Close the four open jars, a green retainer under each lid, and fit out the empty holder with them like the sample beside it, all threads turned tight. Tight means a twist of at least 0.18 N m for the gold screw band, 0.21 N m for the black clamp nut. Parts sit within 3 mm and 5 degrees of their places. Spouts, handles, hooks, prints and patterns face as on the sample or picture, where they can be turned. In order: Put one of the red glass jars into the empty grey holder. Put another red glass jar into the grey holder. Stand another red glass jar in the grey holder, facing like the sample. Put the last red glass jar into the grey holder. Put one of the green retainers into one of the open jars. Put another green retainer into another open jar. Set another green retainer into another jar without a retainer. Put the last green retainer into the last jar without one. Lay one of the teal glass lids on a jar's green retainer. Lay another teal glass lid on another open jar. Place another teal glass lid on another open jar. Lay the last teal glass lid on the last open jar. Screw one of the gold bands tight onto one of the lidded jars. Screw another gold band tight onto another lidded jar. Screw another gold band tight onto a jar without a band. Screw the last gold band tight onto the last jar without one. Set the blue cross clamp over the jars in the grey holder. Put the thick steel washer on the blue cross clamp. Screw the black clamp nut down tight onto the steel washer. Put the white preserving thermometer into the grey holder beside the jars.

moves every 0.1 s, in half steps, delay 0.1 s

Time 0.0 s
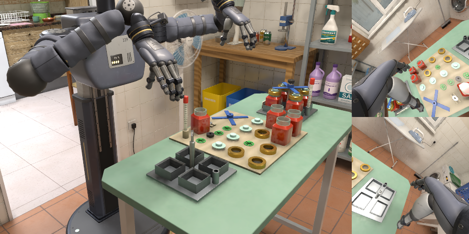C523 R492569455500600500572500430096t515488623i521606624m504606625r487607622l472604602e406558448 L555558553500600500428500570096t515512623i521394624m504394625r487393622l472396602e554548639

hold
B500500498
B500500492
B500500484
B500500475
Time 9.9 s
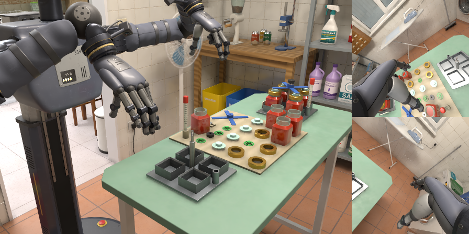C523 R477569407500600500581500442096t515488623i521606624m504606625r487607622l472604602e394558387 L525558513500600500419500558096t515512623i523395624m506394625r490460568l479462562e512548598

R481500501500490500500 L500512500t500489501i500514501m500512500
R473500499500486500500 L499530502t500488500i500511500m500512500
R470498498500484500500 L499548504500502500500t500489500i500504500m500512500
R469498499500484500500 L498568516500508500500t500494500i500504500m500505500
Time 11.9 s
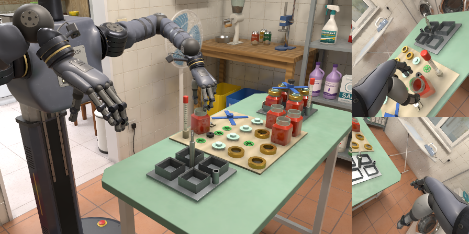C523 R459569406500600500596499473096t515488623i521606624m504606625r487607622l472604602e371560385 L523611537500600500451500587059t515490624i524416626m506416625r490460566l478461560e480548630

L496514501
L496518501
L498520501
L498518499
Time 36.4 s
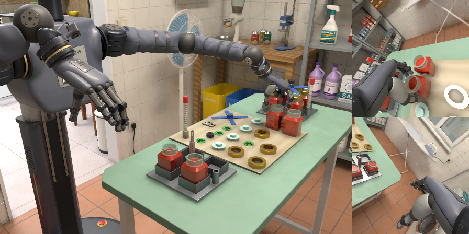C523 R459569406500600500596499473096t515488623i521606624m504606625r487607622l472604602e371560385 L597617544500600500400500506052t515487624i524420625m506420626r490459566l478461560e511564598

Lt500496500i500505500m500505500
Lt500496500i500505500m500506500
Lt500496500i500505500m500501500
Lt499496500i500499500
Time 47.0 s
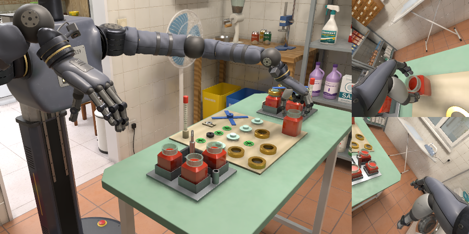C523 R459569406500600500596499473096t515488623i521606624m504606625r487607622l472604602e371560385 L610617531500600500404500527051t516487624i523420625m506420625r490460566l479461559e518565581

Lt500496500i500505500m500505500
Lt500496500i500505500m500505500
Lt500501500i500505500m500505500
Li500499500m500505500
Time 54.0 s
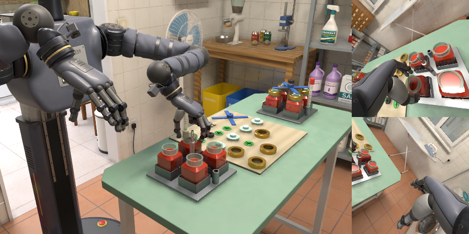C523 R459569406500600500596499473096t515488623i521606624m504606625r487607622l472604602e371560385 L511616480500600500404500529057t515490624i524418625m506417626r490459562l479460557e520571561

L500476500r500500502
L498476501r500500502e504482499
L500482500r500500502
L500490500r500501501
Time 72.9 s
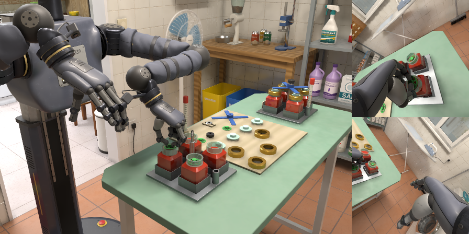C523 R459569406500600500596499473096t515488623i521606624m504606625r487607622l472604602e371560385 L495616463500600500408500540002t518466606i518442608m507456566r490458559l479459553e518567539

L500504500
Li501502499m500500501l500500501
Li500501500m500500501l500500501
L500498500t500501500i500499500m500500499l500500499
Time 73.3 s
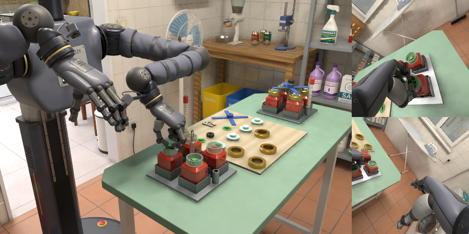C523 R459569406500600500596499473096t515488623i521606624m504606625r487607622l472604602e371560385 L495617463500600500408500540002t518466606i519442608m507456566r490458559l478459554e518568539

Lt500503500i499498500m500500499l500500499
Lt500504501i499496499
Lt500503500i499495500m500500502r500501502l500500502
Lm500501505r500502503
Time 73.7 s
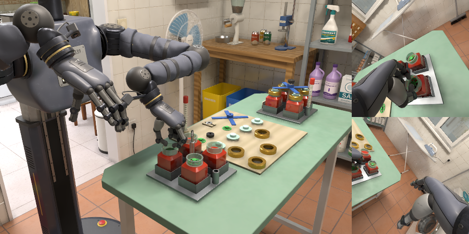C523 R459569406500600500596499473096t515488623i521606624m504606625r487607622l472604602e371560385 L495617463500600500408500540007t518469606i518439607m507456566r490458559l478459553e518567539

L500498500m500500506r500502503
L500494500m500500505r500501503l500500502
L499486502m500500504
L499468502r500500502
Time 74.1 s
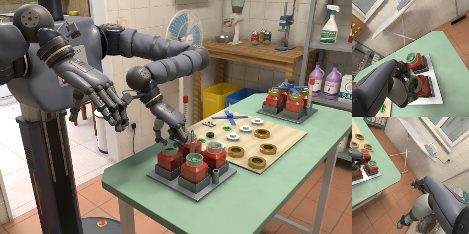C523 R459569406500600500596499473096t515488623i521606624m504606625r487607622l472604602e371560385 L495616463500600500408500540009t518470606i518436608m507456572r490461563l478459556e518567539

L501452502t500502501i500498500r500500502l500500502
L506448508
L515454521r500499502l501501503e508472523
L530472542r500499501e512474551
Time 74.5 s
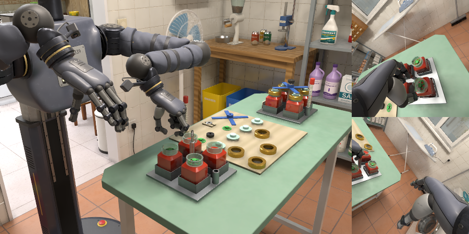C523 R459569406500600500596499473096t515488623i521606624m504606625r487607622l472604602e371560385 L496606464500600500408500540011t518472607i518434608m507457574r490461565l478460558e519563540

L542488564500498500500l501501501
L553498577
L558506583
L559516585500498500500
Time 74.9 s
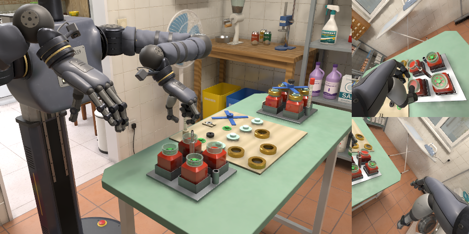C523 R459569406500600500596499473096t515488623i521606624m504606625r487607622l472604602e371560385 L506604478500600500408500539012t518472607i518434608m507457574r490460566l479461559e522560556

L558524583
L554534580e476504612
L554538580e469496608
L554540580500498500500
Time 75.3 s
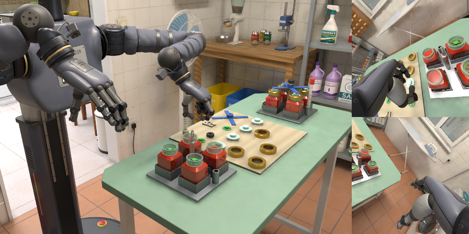C523 R459569406500600500596499473096t515488623i521606624m504606625r487607622l472604602e371560385 L519610496500600500408500538012t518472607i518434608m507457574r490460566l479461559e519561581

L554540580
L555540578500498500500
L555540578
L554540580
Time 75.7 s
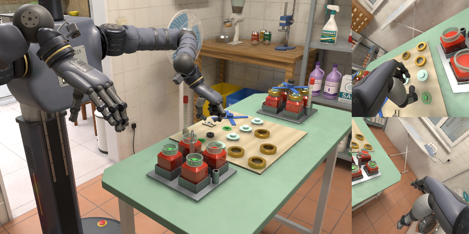C523 R459569406500600500596499473096t515488623i521606624m504606625r487607622l472604602e371560385 L531619513500600500407500537012t518472607i518434608m507457574r490460566l479461559e510561602

L554540580500498500500
L552540579
L553540577
L549536570
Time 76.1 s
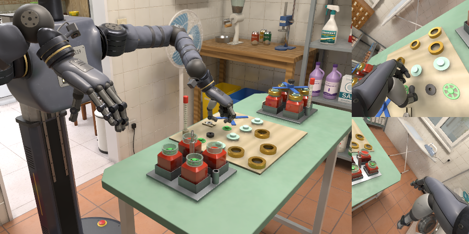C523 R459569406500600500596499473096t515488623i521606624m504606625r487607622l472604602e371560385 L542628531500600500407500536012t518472607i518434608m507457574r490460566l479461559e500559615

L540530557500498500500
L527518537
L513508518
L504502507
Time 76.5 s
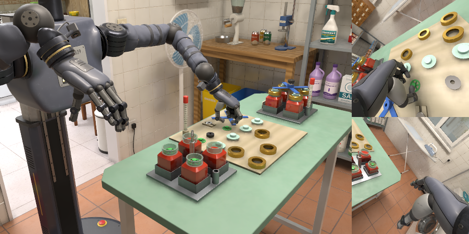C523 R459569406500600500596499473096t515488623i521606624m504606625r487607622l472604602e371560385 L550633541500600500407500536012t518472607i518434608m507457574r490460566l479461559e495558620

hold
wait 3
L499500498
hold
hold
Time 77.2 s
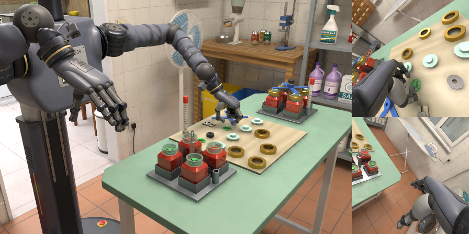C523 R459569406500600500596499473096t515488623i521606624m504606625r487607622l472604602e371560385 L550633542500600500406500535012t518472607i518434608m507457574r490460566l479461559e495558620

hold
L498508499
L498516501
L498520501
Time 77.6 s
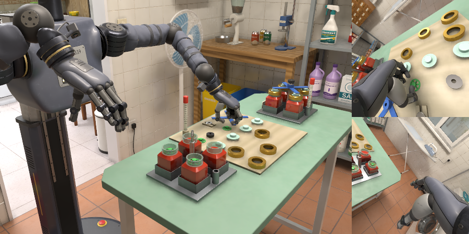C523 R459569406500600500596499473096t515488623i521606624m504606625r487607622l472604602e371560385 L550634542500600500407500536012t518472607i518434608m507457574r490460566l479461559e495558620

L498520499
L500516500
L500512500t500495500i500504500
L500508500i501505500
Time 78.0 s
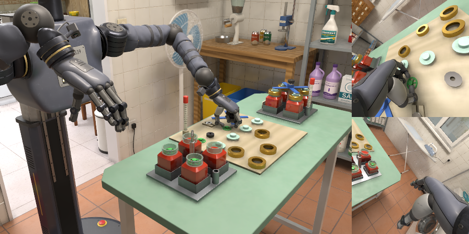C523 R459569406500600500596499473096t515488623i521606624m504606625r487607622l472604602e371560385 L550638542500600500406500535012t518472607i518434608m507457574r490460566l479461559e496559619

L500506500i501505500
Li501505500
Lt500502499i500505500
Lt500504499i500505500
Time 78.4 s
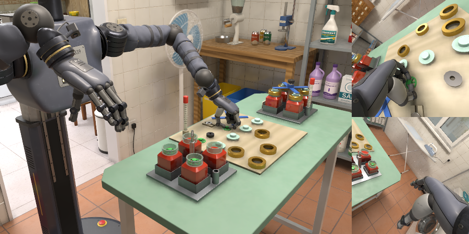C523 R459569406500600500596499473096t515488623i521606624m504606625r487607622l472604602e371560385 L550639542500600500406500535004t518468607i519441608m507457574r490460566l479461559e496559619

Lt500501500i500500499
Lt500497499i500501499m500500499r500500499
Lt500494498i500503498m500500497r500500497l500500497
Lt501493498i501505498
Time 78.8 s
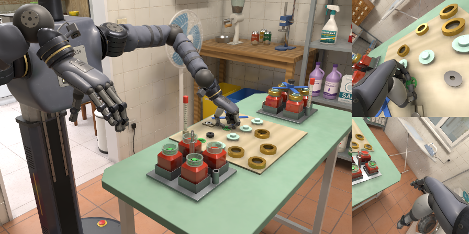C523 R459569406500600500596499473096t515488623i521606624m504606625r487607622l472604602e371560385 L550639542500600500406500535004t518468606i518443607m507457574r490460566l479461559e496559619

L500496500t500495498m500500497r500500497
L500488500t500495498i501507497m500500497r500500497l501499498
L501468498t500495498m500500497r500500497l501499498
L500448494m500500497r500500497l501499498
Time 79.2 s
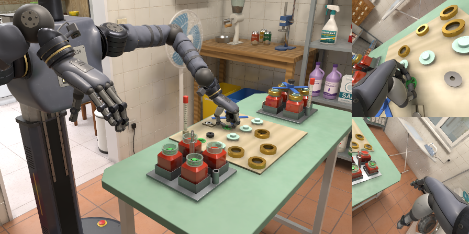C523 R459569406500600500596500473096t515488623i521606624m504606625r487607622l472604602e371560385 L550638542500600500407500535002t518467606i518442608m507457569r490460562l479460556e496559619

L494432477m500500497r500500497l500500498
L487424457
L483428437m500500497r500499497l500500498
L480436426e541500460
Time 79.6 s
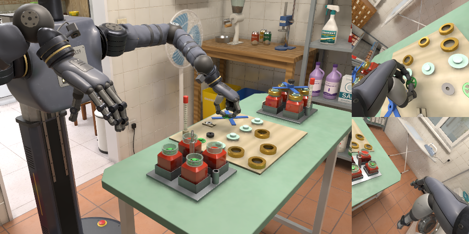C523 R459569406500600500596499473096t515488623i521606624m504606625r487607622l472604602e371560385 L548623535500600500406500535002t518467606i518442608m507457566r491460559l479460553e496557619

L478450415
L477464406m500499498r499499499l500499499
L474482401
L474492401
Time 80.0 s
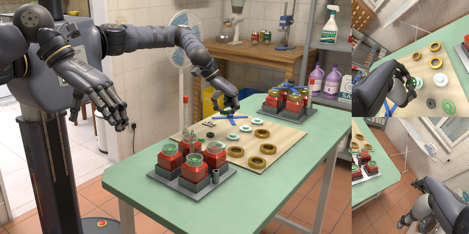C523 R459569406500600500596499473096t515488623i521606624m504606625r487607622l472604602e371560385 L543613516500600500407500535002t518467606i518442608m507456563r490459557l479459552e506558607

L472498401m500499500r500498499e548510404
L473500399e543506400
L473500399e536506396
L472500401
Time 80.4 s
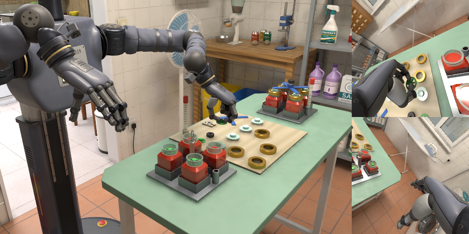C523 R459569406500600499596500473096t515488623i521606624m504606625r487607622l472604602e371560385 L536612491500600500406500535003t518467606i518442608m507455563r490457556l478459551e518561581

L472500401
L474502403
L476502416
L480504432
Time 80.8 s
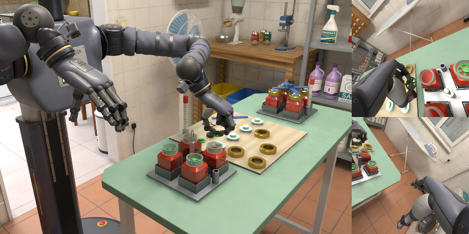C523 R459569406500600500596499473096t515488623i521606624m504606625r487607622l472604602e371560385 L531613472500600500407500535003t518467606i518442608m507455563r490457556l478459551e521563564

L488510455e499502454
L496512478
L500508494
hold
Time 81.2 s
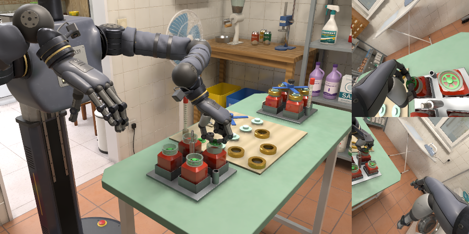C523 R459569406500600500596499473096t515488623i521606624m504606625r487607622l472604602e371560385 L529615464500600500406500535003t518467606i518442608m507455563r490457556l478459551e521564553

hold
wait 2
Li502508496
L499500502
L501500502
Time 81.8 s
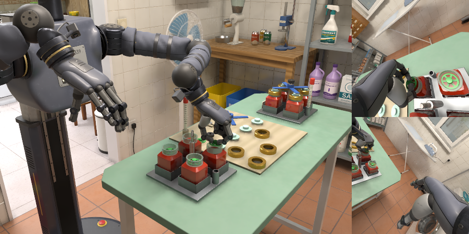C523 R459569406500600500596499473096t515488623i521606624m504606625r487607622l472604602e371560385 L529615464500600500406500535003t518467607i518443608m507455563r490457556l478459551e521564553

hold
hold
hold
L498502501
L498504501
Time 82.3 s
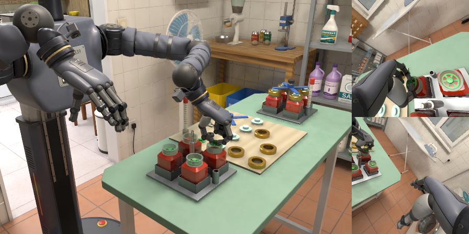C523 R459569406500600500596499473096t515488623i521606624m504606625r487607622l472604602e371560385 L529615464500600500406500535003t518467607i520443608m507455563r490457556l478459551e521564553

L498506501
L500506500
L500506500
L500506500
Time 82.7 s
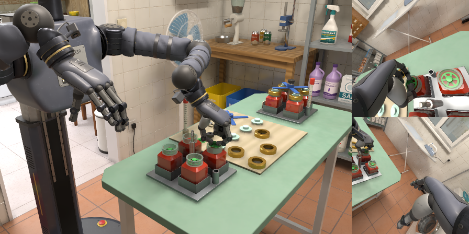C523 R459569406500600500596499473096t515488623i521606624m504606625r487607622l472604602e371560385 L529616464500600500406500535003t518467607i520443608m507455563r490457556l478459551e521565553

hold
Lt500496498i501506496
Lt500499500i500502499
L500498500t500501500i500499500
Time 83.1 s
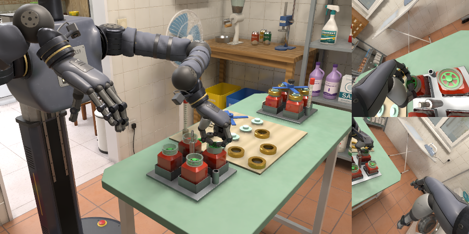C523 R459569406500600500596499473096t515488623i521606624m504606625r487607622l472604602e371560385 L529617464500600500406500535003t518467607i520443608m507455563r490457556l478459551e521566553

Lt500502500i500498500
Lt500504501i500496500
Lt500505501i500496500
Lt500502500i499495500m500501503r500501502l500501502
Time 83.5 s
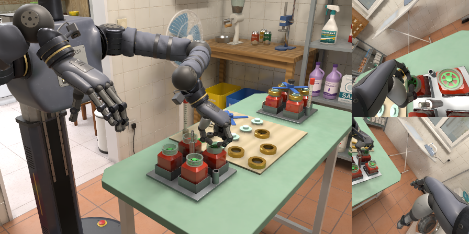C523 R459569406500600500596499473096t515488623i521606624m504606625r487607622l472604602e371560385 L529617464500600500406500535008t518470607i520440608m507455563r490457556l478459551e521565553

Lt500500499m500501507r500503503l500501504
L500498500t500498499i499498500m500502507r500501505l500501503
L500492500i499500499m499501507r500501503l501501505
L499486502r500499505
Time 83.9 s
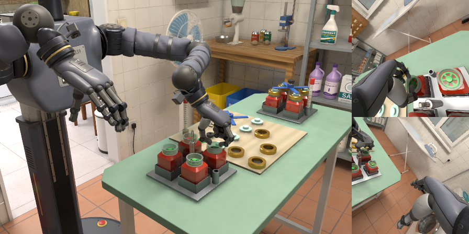C523 R459569406500600500596499473096t515488623i521606624m504606625r487607622l472604602e371560385 L529616464500600500406500535009t518471607i519436608m507457570r490459560l478460555e521565553

L499482502m500500503r500501505l501501504
L498480506500504500500t499502500i499498500l500500502
L497488518500514500500r500500502
L495496534500524500500r500500501
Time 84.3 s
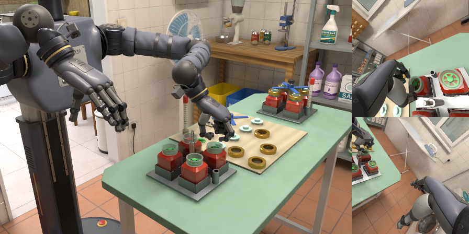C523 R459569406500600500596499473096t515488623i521606624m504606625r487607622l472604602e371560385 L529613465500600500407500538010t517471607i518435608m507457574r490460565l479461559e521564554

L493502552500536500500t500501500
L494506565500546500500
L492514573500550500500e484492608
L489522574500552500500e476490612
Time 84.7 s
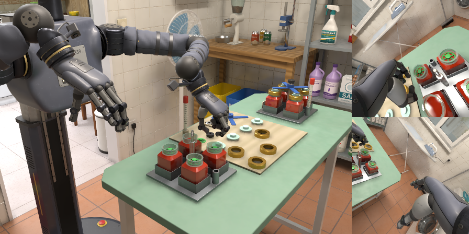C523 R459569406500600500596499473096t515488623i521606624m504606625r487607622l472604602e371560385 L527613477500600500422500563011t517472607i517434608m507457574r490460566l479461559e521563570

L489532574499552502500
L492540573499554502500
L491542574500554500500
L491542574500554500500
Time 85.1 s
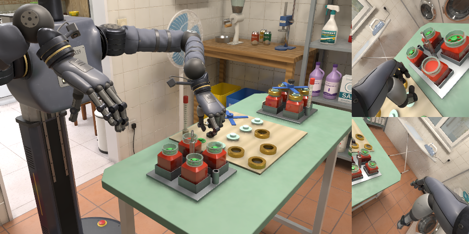C523 R459569406500600500596499473096t515488623i521606624m504606625r487607622l472604602e371560385 L525622495500600500457500590011t517472607i517434608m507457574r490460566l479461559e512562597

L492542573500552500500
L492540571500552500500
L493536562500546500500
L494528550500538500500
